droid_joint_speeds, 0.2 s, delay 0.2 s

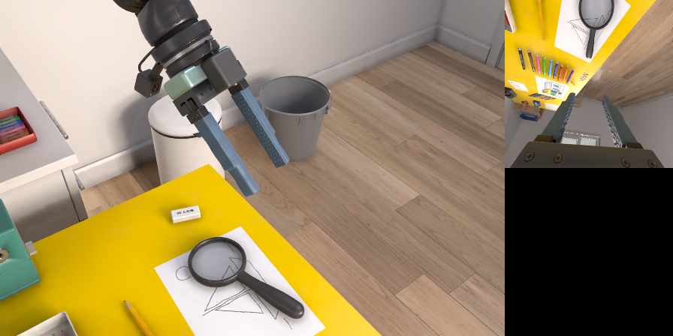R joints 126 -50 -85 77 -9 -82 -103, 563 188 951, 32 59 -74, -91 42 -6, 52. Torso joints 783. Camera 972 244 1318, -74 -12 -66, -16 99 -1

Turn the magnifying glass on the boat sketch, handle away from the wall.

[0.07, -0.03, -0.03, -0.07, -0.05, 0.00, 0.07, 0.35, 0.000]
